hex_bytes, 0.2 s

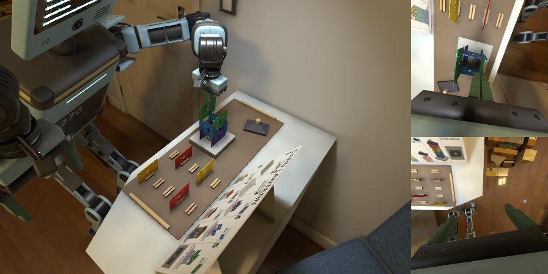R -273 415 264, 0 100 0, -43 0 -90, 110. L 25 577 717, 0 100 0, -78 0 63, 1. Base. Camera 757, 2 72 69, 100 -3 0

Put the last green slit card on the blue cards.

80080080080080080000080180083E800800800FF9800800800
